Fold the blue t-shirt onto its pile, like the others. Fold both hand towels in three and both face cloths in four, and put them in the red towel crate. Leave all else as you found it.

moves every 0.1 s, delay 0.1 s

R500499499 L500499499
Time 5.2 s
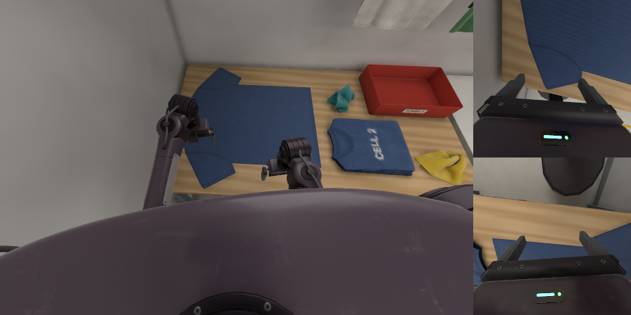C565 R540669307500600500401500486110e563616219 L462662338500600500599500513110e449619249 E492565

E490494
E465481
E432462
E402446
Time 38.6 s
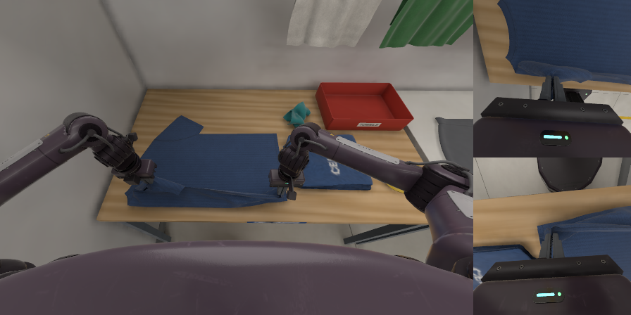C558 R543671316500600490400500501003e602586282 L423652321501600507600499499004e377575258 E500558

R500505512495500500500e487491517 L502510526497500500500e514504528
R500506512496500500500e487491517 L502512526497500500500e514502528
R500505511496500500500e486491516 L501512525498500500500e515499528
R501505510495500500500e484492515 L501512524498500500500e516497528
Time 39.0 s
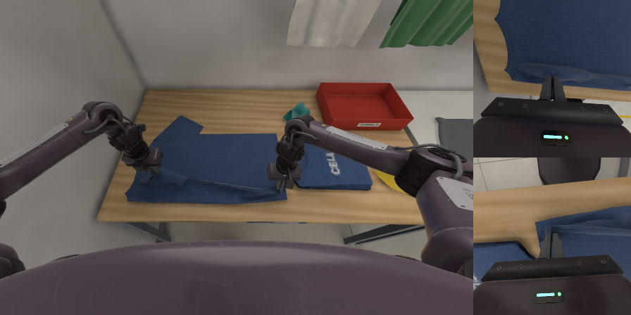C558 R542673322500599483400500501003e597582289 L424658333501600503600499499004e383576270 E500558

R501506510495500500500e482492515 L502514523497500500500e518496529
R500507509496500500500e481493515 L502516522497500500500e520496529
R500508509496500500500e479494515 L502518521497500501500e523496529
R500508509495500500500e476495514 L501519520497500501500e526501527
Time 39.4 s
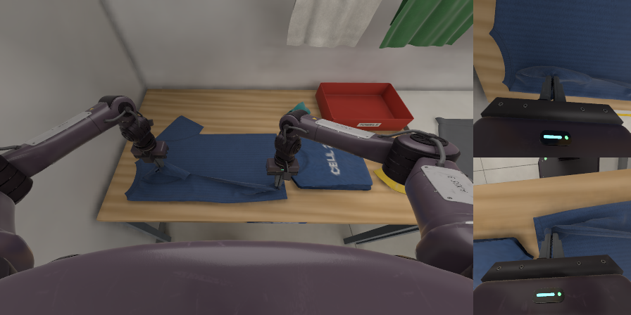C558 R542677327500597476400500501003e590579295 L424665344501600497600499499004e390575281 E500558

R501508508495500500500e473497513 L501520519497500500500e530506525
R501509507495500500500e471499512 L501521517497500500500
R500509506495499500500e468502510 L501521516496500500500
R500509505495499500500e465505508 L501522514496500500500
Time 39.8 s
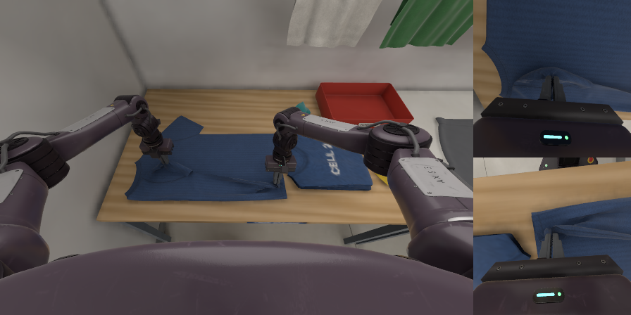C558 R542681331500595468400500501003e580577300 L424675352501600491600499499004e402576292 E500558

R501507504496500500500e467504507 L501518510497500501500
R501504501497500500500 L501511505498500501500
R501501499498500500500 L501506501
R500501498 L501508496498499500500e538500511
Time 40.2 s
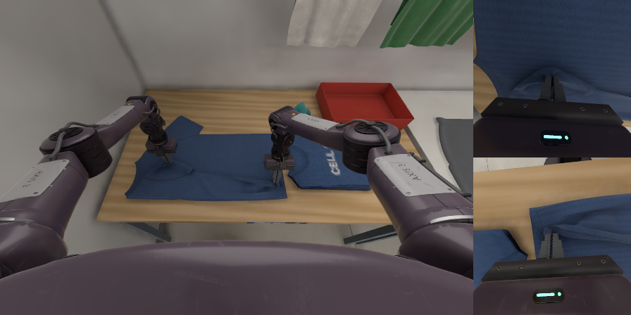C558 R542684332500592462400500501003e569578302 L425682357501599486600499499004e420579300 E500558

R500501499499500500500 L500506497e544501510
R501501499498500500500 L499497507501500501500e538502507
R501501499 L501496507501501501500e518500503
Re485501501 L500501497499500501500e504500501
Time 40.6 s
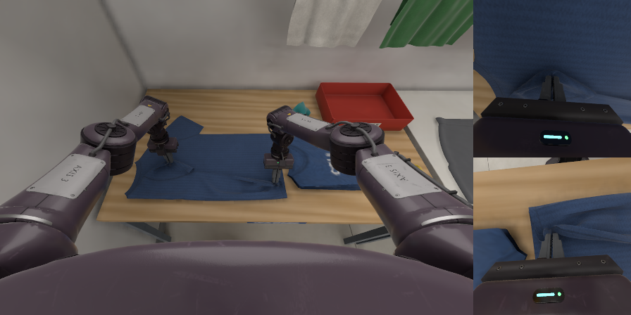C558 R542685333499591460400500501003e562580303 L424684360501599486600499499004e434580303 E500558

R500499497 Le501500500
Re491500501
hold
hold
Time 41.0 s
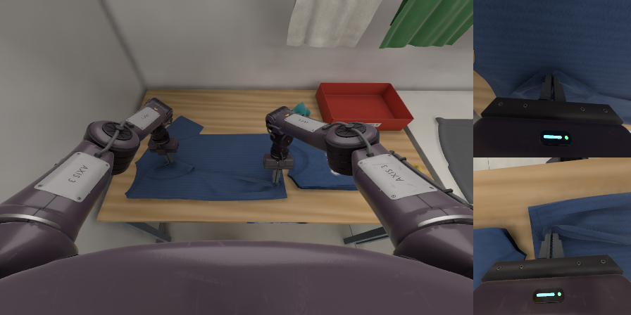C558 R542686334500591460400500501003e561580303 L424686360500599485600500499004e435579304 E500558

hold
hold
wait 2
R500498496 L500498494 B501500500
R499498494 L499498492 B503499500
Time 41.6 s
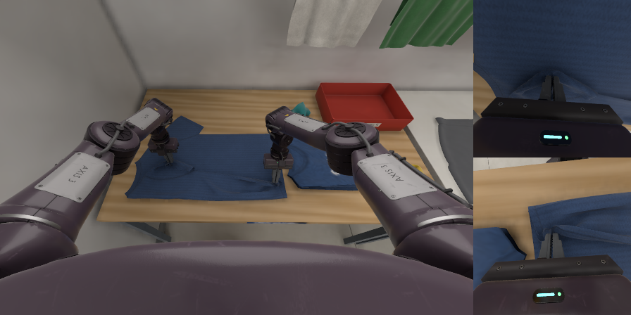C558 R542686334500591460400500501003e560580303 L424686359500599485600500499004e435579304 E500558

R499499492 L498498490500500500500 B505498500
R499499490 L498498489 B507498500
R498499488 L498498487 B509497500
R496499487 L497498485 B510496500
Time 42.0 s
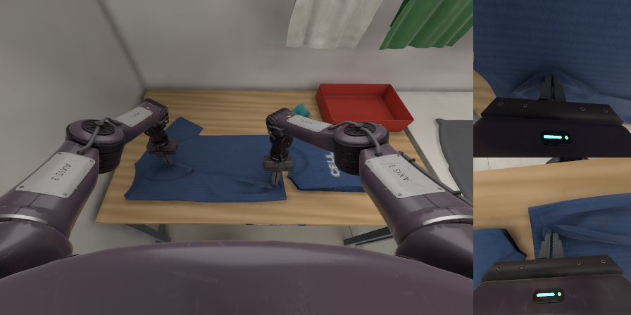C558 R541686331500592460400500501003e564580303 L423686357500599485600500499004e428577303 E500558

R496499486 L496498484 B511496500
R497499485 L496498484 B513496499
R496499484 L496498483 B514495499
R495499484 L496499484 B514495500
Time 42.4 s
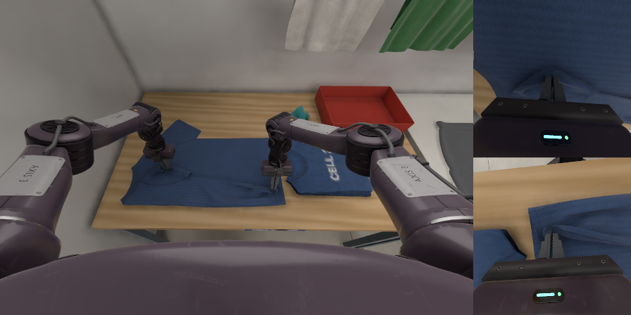C558 R539686325500592460400500501003e571580301 L421686351500599485600500499004e415574300 E500558

R496499484 L496499484 B514495500
R496499484 L496499484 B514495500
R496499485e503500501 L496499484 B514495500
R496500486499500500500 L496499485e490496495 B513496500
